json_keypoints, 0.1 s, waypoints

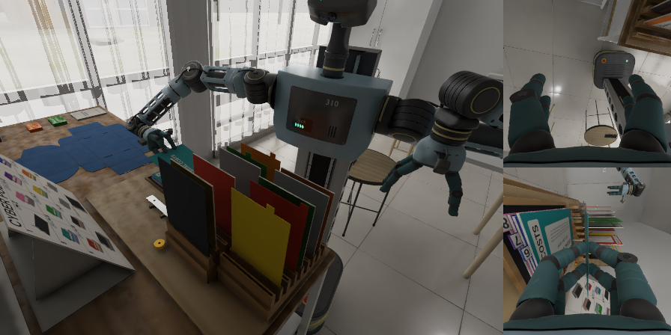R 311 -447 106, 18 98 -8, 2 7 100, 0, tips 19 -5 130, 19 6 130, -19 6 130, -19 -5 130. L 273 298 234, 0 0 -100, 0 -100 0, 112, tips 19 66 131, 19 -66 131, -19 -66 131, -19 66 131. Base. Camera 854 209 576, -72 -42 -55, -53 85 5
{"right": {"points": [288.6, -564.9, 115.2, 310.4, -448.0, 96.2, 310.8, -446.5, 116.1], "thumb": [18.7, -4.8, 129.9], "index": [18.6, 6.2, 129.8], "middle": [-18.6, 6.1, 130.1], "ring": [-18.6, -4.9, 130.2]}, "left": {"points": [273.5, 297.6, 353.8, 273.2, 231.8, 233.7, 273.2, 363.5, 233.8], "thumb": [18.6, 66.1, 131.0], "index": [18.6, -66.1, 131.0], "middle": [-18.6, -66.1, 131.0], "ring": [-18.6, 66.1, 131.0]}, "base": [0.0, 0.0, 0.000]}

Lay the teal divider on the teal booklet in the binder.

{"right": {"points": [289.0, -564.7, 101.2, 310.5, -447.6, 82.8, 310.9, -446.3, 102.7], "thumb": [18.7, 15.4, 118.6], "index": [18.6, -25.3, 107.0], "middle": [-18.6, -26.5, 106.1], "ring": [-18.6, 27.7, 105.3]}, "left": {"points": [273.0, 298.4, 353.6, 272.9, 232.6, 233.6, 272.9, 364.3, 233.6]}, "base": [-0.2, 0.0, 0.000]}
